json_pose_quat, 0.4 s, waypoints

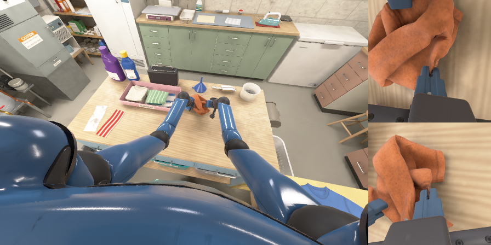R 741 -26 53, 49 39 -78, 30 -92 -27, 3. L 707 85 40, 42 -21 -89, -87 19 -45, 4. Base. Camera 97 14 797, 52 11 -85, 21 -98 0
{"right": {"position": [0.741, -0.026, 0.053], "rotation": [0.175, -0.937, -0.106, -0.282], "gripper": 0.003}, "left": {"position": [0.707, 0.085, 0.040], "rotation": [0.104, -0.599, 0.764, -0.216], "gripper": 0.004}, "base": [0.000, 0.000, 0.000]}

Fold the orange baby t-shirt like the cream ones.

{"right": {"position": [0.729, -0.037, 0.090], "rotation": [0.163, -0.944, -0.039, -0.282], "gripper": 0.004}, "left": {"position": [0.699, 0.087, 0.070], "rotation": [0.136, -0.603, 0.758, -0.210], "gripper": 0.000}}
